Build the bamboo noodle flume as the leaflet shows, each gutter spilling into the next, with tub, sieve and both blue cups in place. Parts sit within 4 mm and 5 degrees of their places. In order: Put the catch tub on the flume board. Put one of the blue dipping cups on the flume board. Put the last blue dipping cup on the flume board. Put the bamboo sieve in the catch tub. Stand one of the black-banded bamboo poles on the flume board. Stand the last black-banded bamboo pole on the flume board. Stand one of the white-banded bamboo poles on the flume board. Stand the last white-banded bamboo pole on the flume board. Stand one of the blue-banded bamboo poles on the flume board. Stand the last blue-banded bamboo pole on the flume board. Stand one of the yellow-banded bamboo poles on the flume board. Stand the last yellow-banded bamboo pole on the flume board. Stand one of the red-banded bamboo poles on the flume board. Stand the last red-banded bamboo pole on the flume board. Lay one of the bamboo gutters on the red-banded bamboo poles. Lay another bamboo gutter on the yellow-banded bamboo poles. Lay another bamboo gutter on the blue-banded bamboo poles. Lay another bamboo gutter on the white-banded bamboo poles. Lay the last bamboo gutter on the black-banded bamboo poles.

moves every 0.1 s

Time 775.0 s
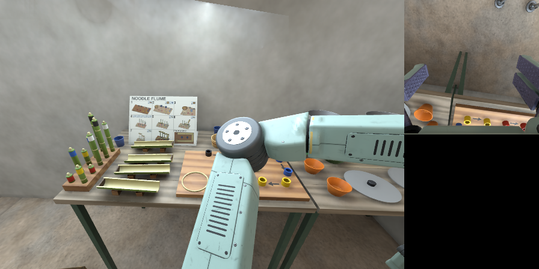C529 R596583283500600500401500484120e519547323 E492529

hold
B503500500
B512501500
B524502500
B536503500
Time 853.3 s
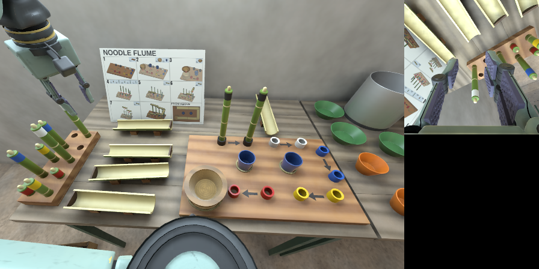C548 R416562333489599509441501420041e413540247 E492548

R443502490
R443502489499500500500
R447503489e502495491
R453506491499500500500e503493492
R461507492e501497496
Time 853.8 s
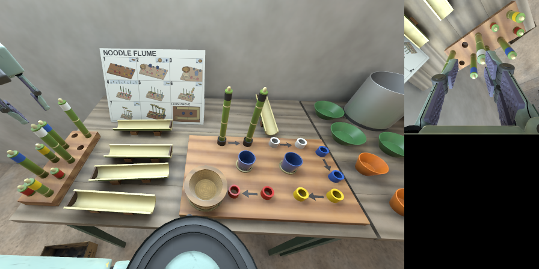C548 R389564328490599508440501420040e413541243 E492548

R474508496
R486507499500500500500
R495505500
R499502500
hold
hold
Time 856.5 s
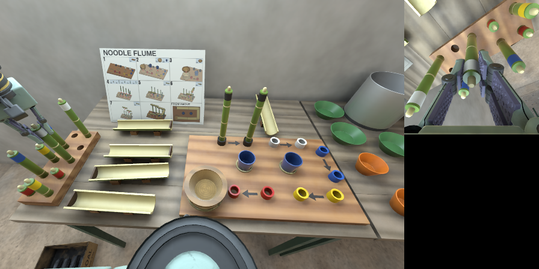C548 R383584327490599508441500419020e410551238 E492548

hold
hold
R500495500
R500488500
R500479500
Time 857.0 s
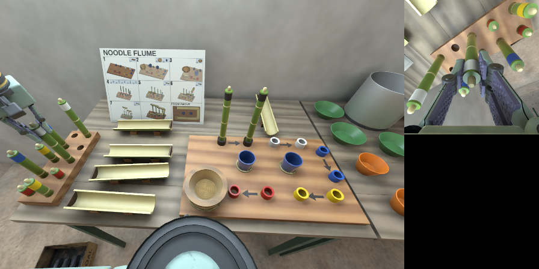C548 R383582327490599508441501419020e410550239 E492548

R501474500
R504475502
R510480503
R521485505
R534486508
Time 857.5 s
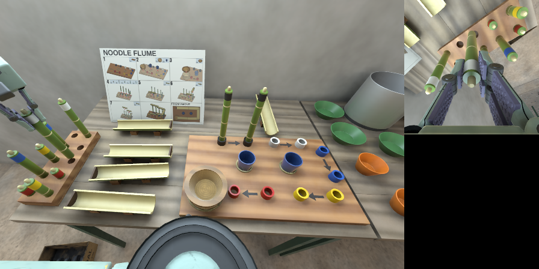C548 R388571328490599508441501419020e412544241 E492548

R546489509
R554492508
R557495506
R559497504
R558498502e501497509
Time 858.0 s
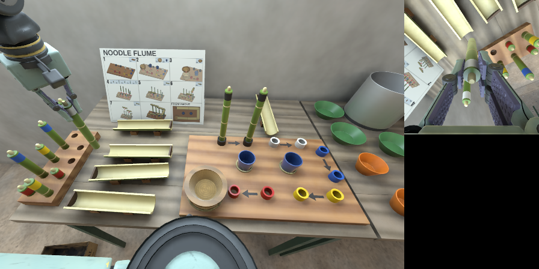C548 R414567332489599508441500419019e413539243 E492548

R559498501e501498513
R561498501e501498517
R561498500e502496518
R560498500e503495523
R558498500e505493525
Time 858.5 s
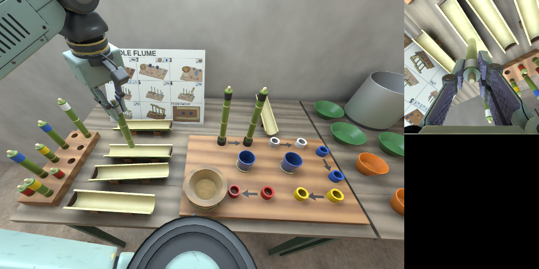C548 R445566332489599508441500419019e414537252 E492548

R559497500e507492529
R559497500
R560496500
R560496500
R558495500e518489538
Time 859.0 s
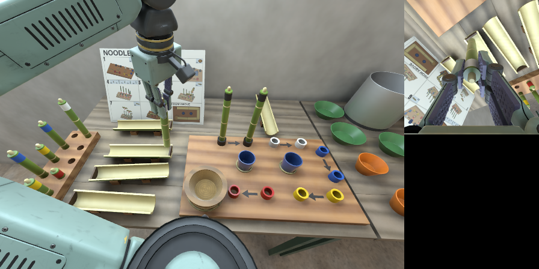C548 R475564332489599508441500419019e421529266 E492548

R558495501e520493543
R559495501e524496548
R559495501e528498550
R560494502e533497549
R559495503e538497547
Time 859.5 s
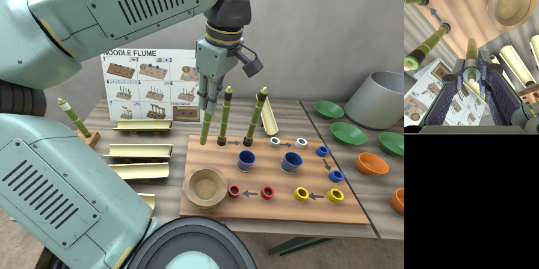C548 R506561333490599508441500419019e434526291 E492548

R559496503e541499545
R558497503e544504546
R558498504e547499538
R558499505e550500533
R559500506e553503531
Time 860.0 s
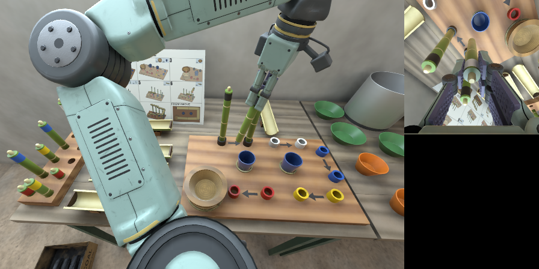C548 R536560335489599507441500419019e458526312 E492548

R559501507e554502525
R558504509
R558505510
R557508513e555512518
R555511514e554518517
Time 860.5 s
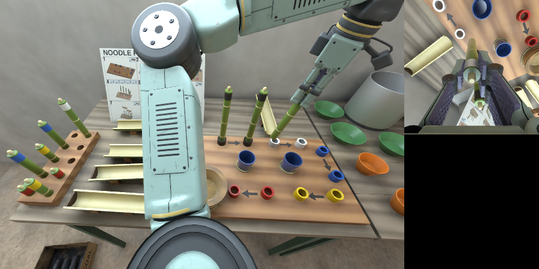C548 R563561340489599507441499419019e487527323 E492548

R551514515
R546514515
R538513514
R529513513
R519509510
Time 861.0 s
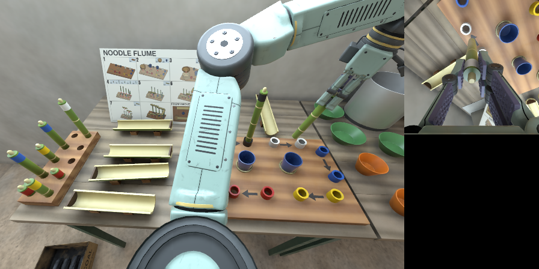C548 R588569347489599507441500419019e510534326 E492548

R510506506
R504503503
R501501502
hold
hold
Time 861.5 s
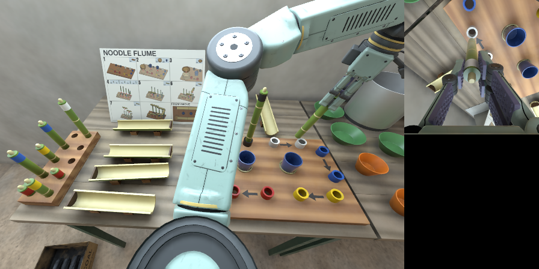C548 R591570349490599508441500419019e512535326 E492548

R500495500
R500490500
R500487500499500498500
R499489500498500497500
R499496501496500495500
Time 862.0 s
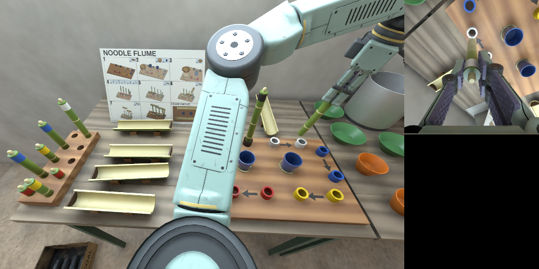C548 R591566349492600506441501419019e512533325 E492548

R500504500495500494500
R500509500496500495500
R500509500497500496500
R500506500
hold
